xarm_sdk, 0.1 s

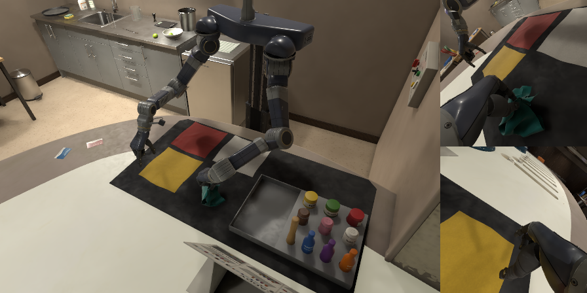R 604 -136 77, -2 12 -99, 97 25 1, 58, tips 15 -3 125, 15 97 126, 7 43 74, -10 40 66, -22 39 60. L 512 210 60, 0 2 -100, 9 100 2, 0, tips 14 -44 124, 16 -60 126, 7 -45 63, -10 -43 56, -22 -42 51. Base. Camera 1011 797 989, -51 -53 -67, -69 72 -4
right.set_servo_cartesian([604.0, -136.4, 76.6, 179.6, -7.1, 104.4])
right.set_gripper_position(515)
right.move_thumb(15.2, -3.0, 124.6)
right.move_index(15.4, 97.0, 125.8)
right.move_middle(6.5, 43.4, 74.4)
right.move_ring(-10.0, 39.9, 65.9)
right.move_little(-21.7, 39.1, 59.6)
left.set_servo_cartesian([512.2, 210.1, 59.9, 179.0, -0.1, 175.1])
left.set_gripper_position(0)
left.move_thumb(14.5, -44.3, 124.1)
left.move_index(15.8, -59.8, 125.8)
left.move_middle(6.7, -45.0, 62.6)
left.move_ring(-10.0, -42.6, 55.7)
left.move_little(-21.7, -41.9, 50.8)
base.move(0.0, 0.0, 0.0)

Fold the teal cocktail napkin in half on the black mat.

right.set_servo_cartesian([604.0, -136.3, 76.6, 179.6, -7.2, 104.4])
right.move_thumb(15.3, -3.3, 124.6)
right.move_index(15.4, 97.2, 125.8)
right.move_middle(6.5, 43.4, 74.5)
right.move_ring(-10.0, 40.0, 65.6)
right.move_little(-21.4, 39.2, 59.5)
left.set_servo_cartesian([509.0, 201.1, 69.2, 179.7, 0.0, 181.1])
left.move_thumb(17.6, -65.0, 114.8)
left.move_index(19.4, -37.5, 117.1)
left.move_middle(6.6, -45.0, 62.5)
left.move_ring(-10.6, -42.1, 55.9)
left.move_little(-21.0, -41.7, 51.0)
